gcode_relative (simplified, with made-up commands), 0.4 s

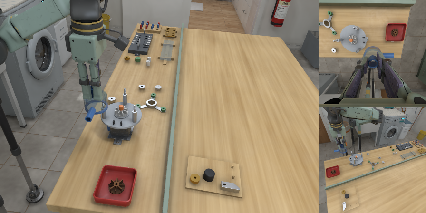R 568 -316 1060, 0 -1 -100, -27 -96 1, 22. Camera 617 -852 1413, 17 78 -60, 98 -16 6

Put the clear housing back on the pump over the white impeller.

G91 G1 X56.0 Y67.7 Z-7.8 A0.0 B0.0 C0.0 S0.5
